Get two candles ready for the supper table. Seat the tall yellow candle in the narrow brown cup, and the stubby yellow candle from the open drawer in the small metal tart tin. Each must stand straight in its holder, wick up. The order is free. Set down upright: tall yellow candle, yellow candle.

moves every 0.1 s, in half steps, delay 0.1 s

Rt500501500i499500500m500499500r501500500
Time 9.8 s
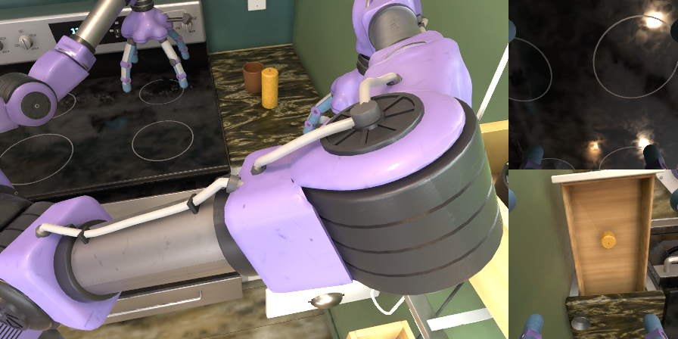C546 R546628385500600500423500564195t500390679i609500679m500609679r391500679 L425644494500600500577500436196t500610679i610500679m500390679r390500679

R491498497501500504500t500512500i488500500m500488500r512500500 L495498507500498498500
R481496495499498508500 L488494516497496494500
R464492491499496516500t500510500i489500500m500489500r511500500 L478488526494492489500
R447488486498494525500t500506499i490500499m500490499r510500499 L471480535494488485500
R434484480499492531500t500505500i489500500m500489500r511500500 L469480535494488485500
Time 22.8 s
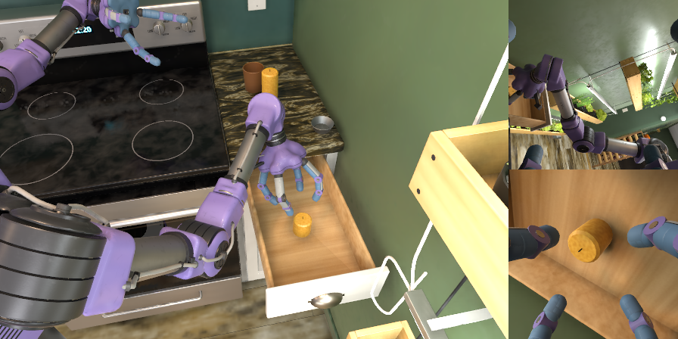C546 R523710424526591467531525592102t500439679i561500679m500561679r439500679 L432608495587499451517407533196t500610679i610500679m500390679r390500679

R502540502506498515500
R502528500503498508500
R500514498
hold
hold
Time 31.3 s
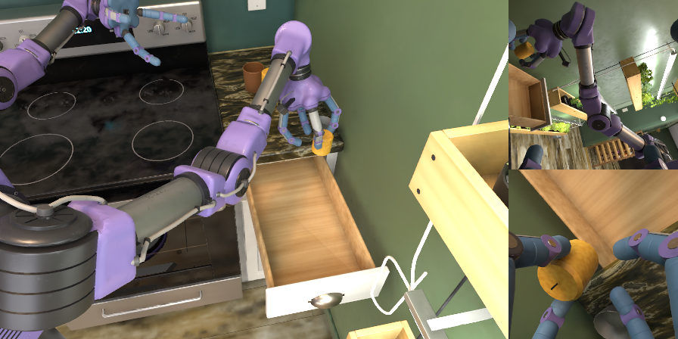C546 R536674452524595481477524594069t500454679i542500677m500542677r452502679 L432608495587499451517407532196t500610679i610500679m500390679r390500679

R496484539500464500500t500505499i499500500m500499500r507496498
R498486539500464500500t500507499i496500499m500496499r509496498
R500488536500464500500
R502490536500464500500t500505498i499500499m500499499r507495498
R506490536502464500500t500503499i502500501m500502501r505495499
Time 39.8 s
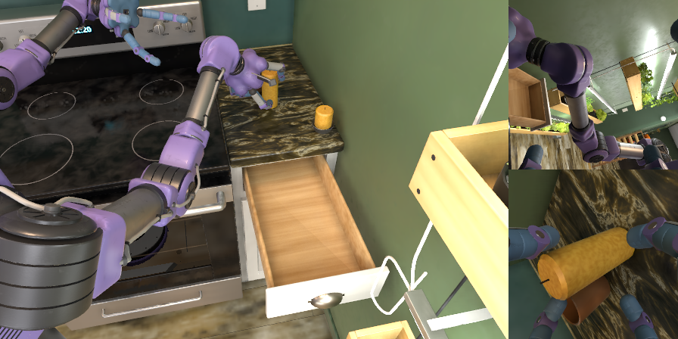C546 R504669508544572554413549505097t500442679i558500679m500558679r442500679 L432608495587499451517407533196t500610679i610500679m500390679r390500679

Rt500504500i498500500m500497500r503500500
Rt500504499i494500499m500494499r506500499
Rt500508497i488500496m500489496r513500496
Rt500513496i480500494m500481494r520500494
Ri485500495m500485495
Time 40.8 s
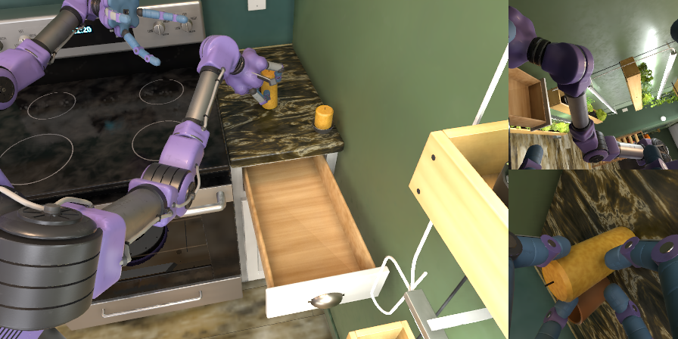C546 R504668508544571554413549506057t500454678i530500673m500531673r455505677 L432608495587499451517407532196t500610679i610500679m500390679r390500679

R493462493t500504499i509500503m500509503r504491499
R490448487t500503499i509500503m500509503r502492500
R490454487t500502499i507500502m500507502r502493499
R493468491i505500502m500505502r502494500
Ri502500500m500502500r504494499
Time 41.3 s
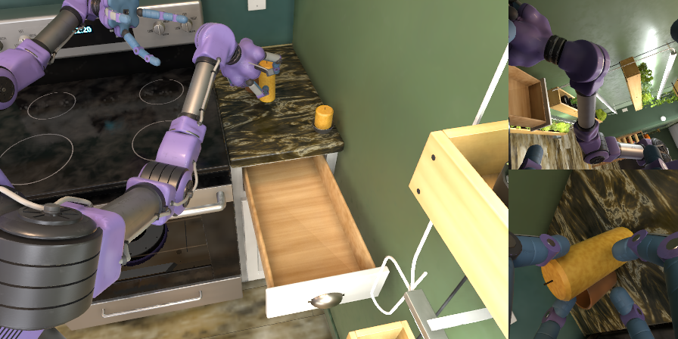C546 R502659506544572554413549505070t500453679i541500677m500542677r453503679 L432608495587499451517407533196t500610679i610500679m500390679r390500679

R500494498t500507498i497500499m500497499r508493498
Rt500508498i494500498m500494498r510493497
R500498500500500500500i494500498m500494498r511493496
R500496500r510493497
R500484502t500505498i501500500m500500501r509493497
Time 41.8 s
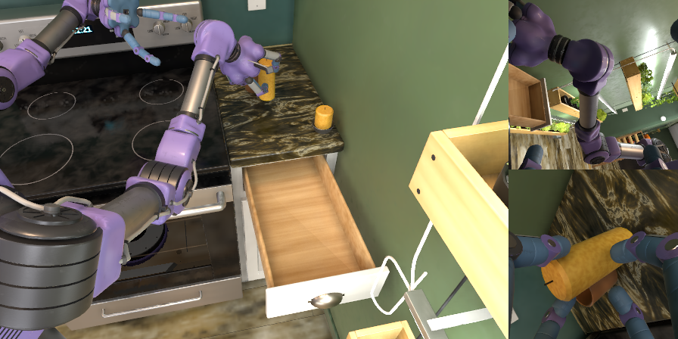C546 R501658506543572554413549505065t500454678i537500676m500538676r453504678 L432608495587499451517407533196t500610679i610500679m500390679r390500679

R501468508500498500500t500504498i503500501m500503501r506492498
R500450526500492502500t500503499i504500502m500504502r505493499
R501440542501488504500i504500501m500504501r504493499
R499434555498482502500t500505499i501500500m500501500r506493498
R492436562500476500500i499500500r507493498
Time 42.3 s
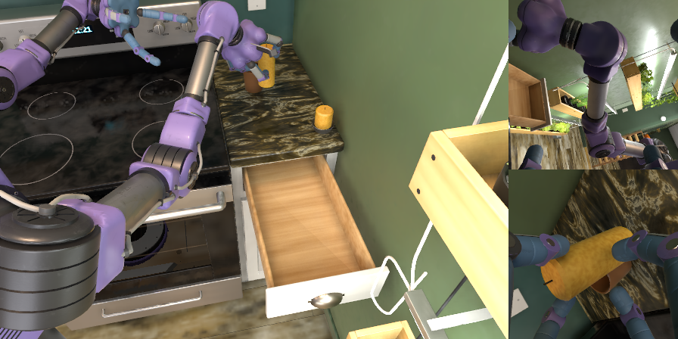C546 R502647512539573556412547499069t500453679i541500677m500541677r453503679 L432608495587499451517407533196t500610679i610500679m500390679r390500679

R479452570502472502500t500506498m500498499
R471472571502472502500i498500500
R467492562502474500500i499500500
R469508547502478500500
R480520529502486502500
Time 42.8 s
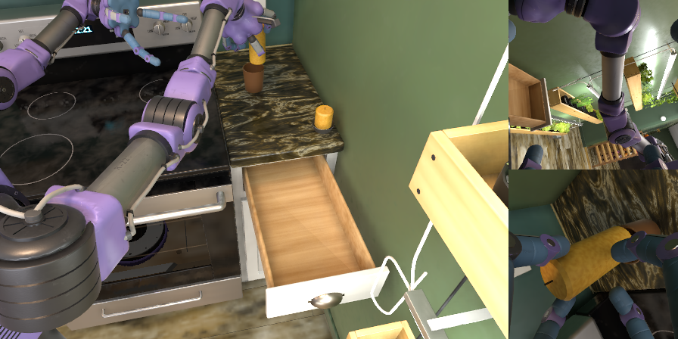C546 R495640530524574563414547479067t500453678i539500677m500540676r453503679 L432608495587499451517407533196t500610679i610500679m500390679r390500679

R492522515502492502500t500505499i501500500m500501500r506493498
R497516505t500504499
R498506502
R498500500i501500500
hold
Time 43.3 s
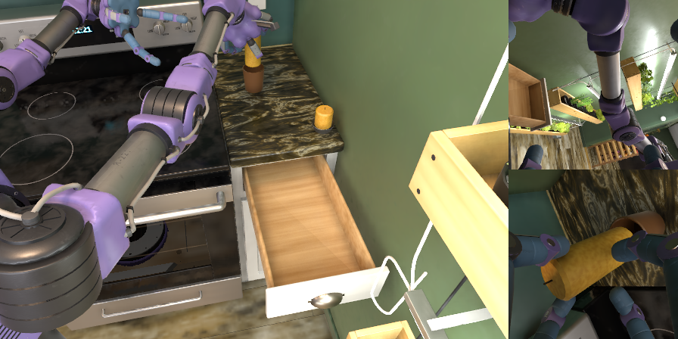C546 R493643533520574565415546474068t500453679i540500677m500541677r453503679 L432608495587499451517407533196t500610679i610500679m500390679r390500679

hold
R500512500
R500530500
R500550500
R500560500500500498500
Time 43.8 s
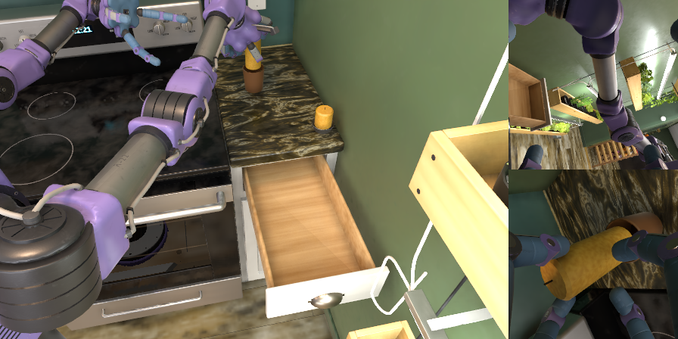C546 R493646533520574565415546474069t500453679i540500677m500541677r453503679 L432608495587499451517407532196t500610679i610500679m500390679r390500679

R500566500
R498562500
R500550498
R500534498
R500522500
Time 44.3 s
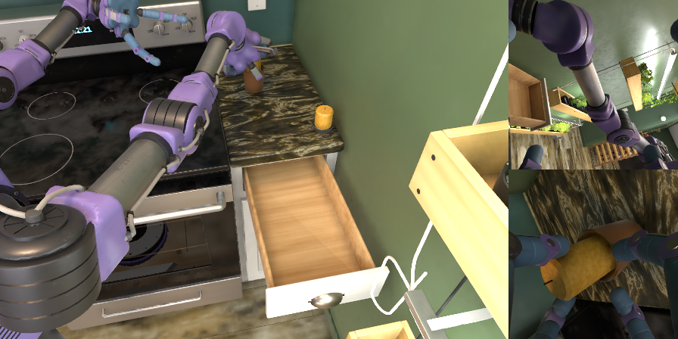C546 R493663533521574564415547474069t500453679i540500677m500541677r453503679 L432608495587499451517407533196t500610679i610500679m500390679r390500679

R500516500
hold
R500500500
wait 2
R500500500t500503499r503497499
R500502500t500499500r501500500
Rt500498500i502500500m500502500r498500500
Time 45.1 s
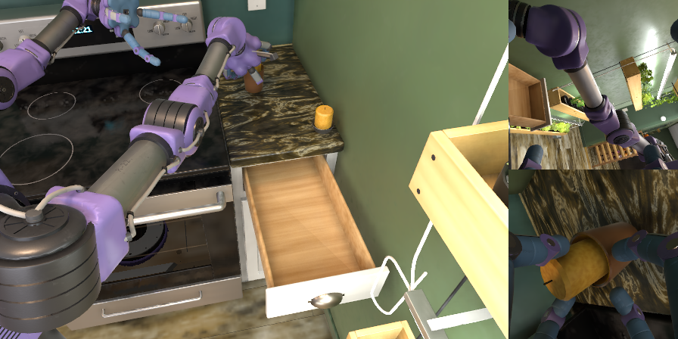C546 R493666533521574564415547474069t500453679i540500677m500541677r453503679 L432608495587499451517407533196t500610679i610500679m500390679r390500679

Rt500496500i505500500m500505500r496499500
Rt500490500i514500501m500513501r489498500
Rt500485500i517500502m500516502r485497500
Rt500490500i515500502m500514502r490498500
Rt500496500i509500501m500509501r496499500
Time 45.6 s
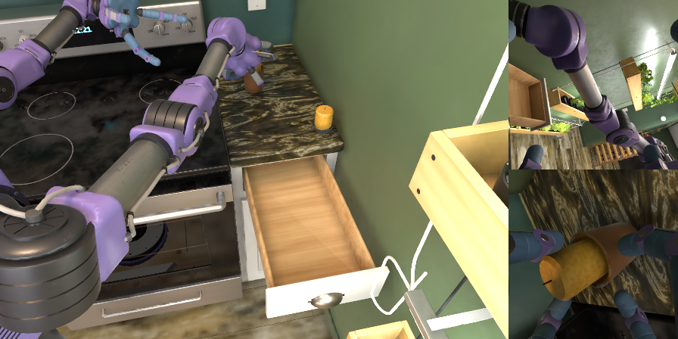C546 R493666533521573565415547474089t500443679i551500678m500551677r443502679 L432608495587499451517407533196t500610679i610500679m500390679r390500679

Rt500501500
Ri502500500
hold
R500502498m500501500r500499500
hold
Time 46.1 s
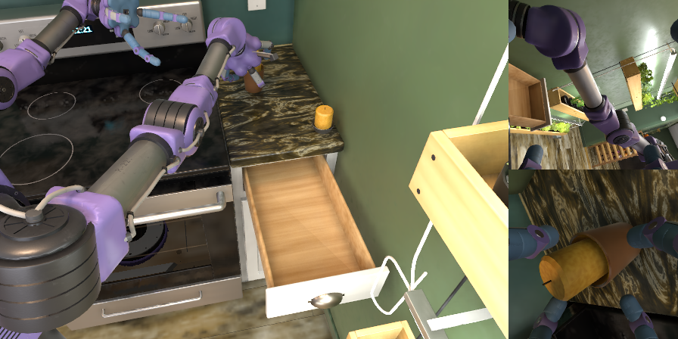C546 R493666533521573565415547474102t500439679i560500679m500560679r439501679 L432608495587499451517407533196t500610679i610500679m500390679r390500679

hold
hold
R498500498
hold
R500502500
hold
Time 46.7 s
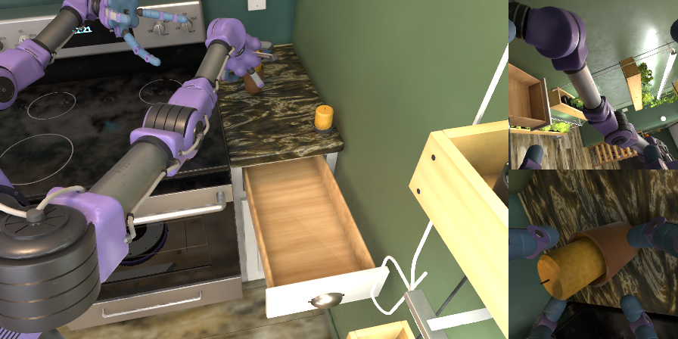C546 R492667532521574564415547474102t500439679i560500679m500561679r439500679 L432608495587499451517407533196t500610679i610500679m500390679r390500679

hold
hold
R500484500t500493500i508500500m500507500r493500500
R500466498
R499442496
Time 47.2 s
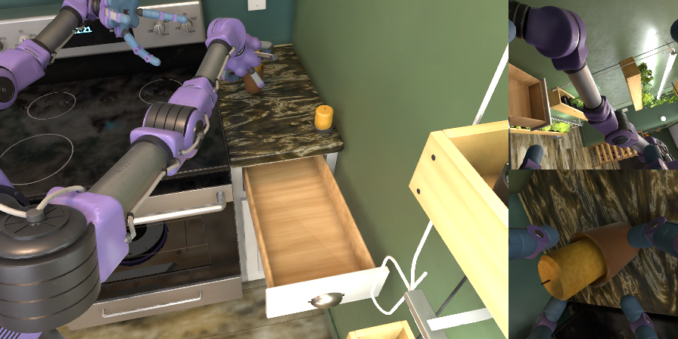C546 R493666532521574564415547474104t500438679i561500679m500562679r438500679 L432608495587499451517407533196t500610679i610500679m500390679r390500679

R497428492
R495416481i501500500
R493418467
R491426459
R491432457
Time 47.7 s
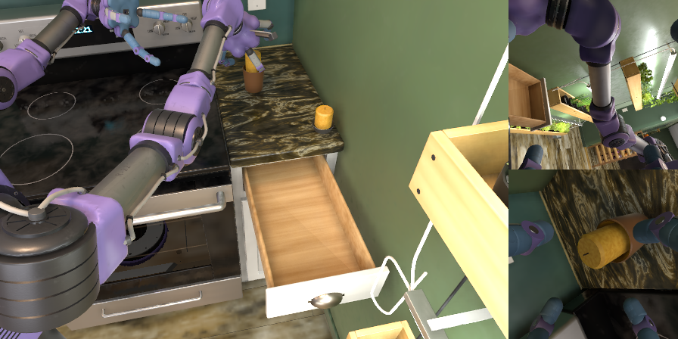C546 R492647528521573565415547474115t500432679i568500679m500567678r432500679 L432608495587499451517407533196t500610679i610500679m500390679r390500679

R492446465
R494464477
R498484490
R499494496
R500500500
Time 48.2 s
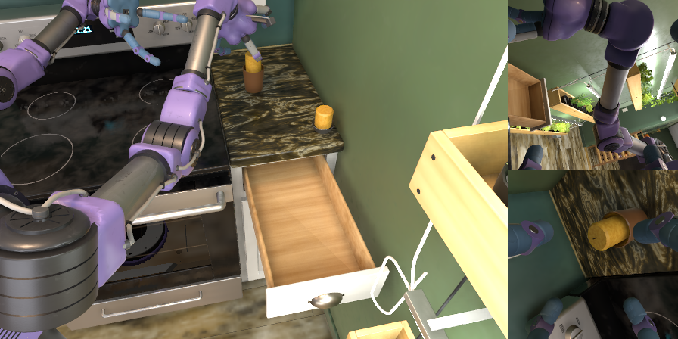C546 R490634520521573565415547474115t500432679i568500679m500567678r432500679 L432608495587499451517407532196t500610679i610500679m500390679r390500679

hold
hold
hold
hold
hold
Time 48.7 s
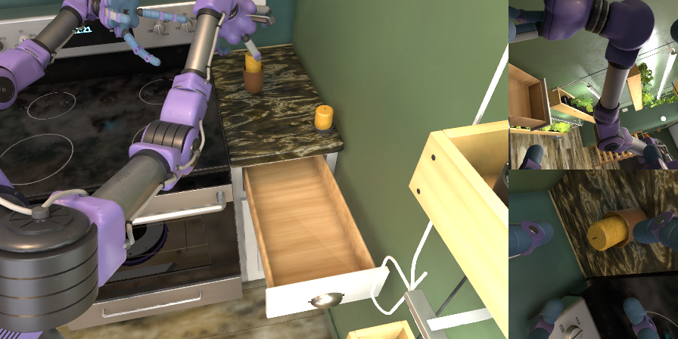C546 R490634520521573565415547474115t500432679i568500679m500567678r432500679 L432608495587499451517407532196t500610679i610500679m500390679r390500679

hold
hold
hold
hold
hold
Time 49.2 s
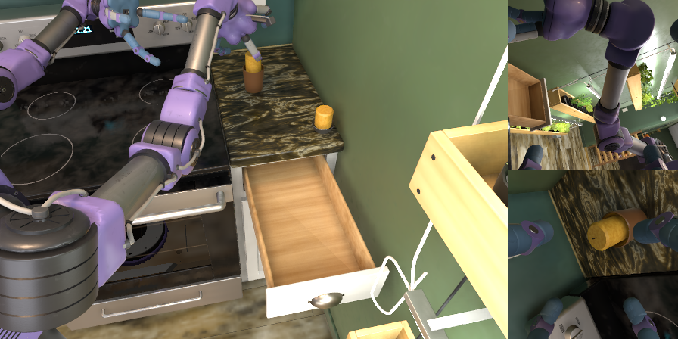C546 R490634520521573565415547474115t500432679i568500679m500567678r432500679 L432608495587499451517407533196t500610679i610500679m500390679r390500679

done
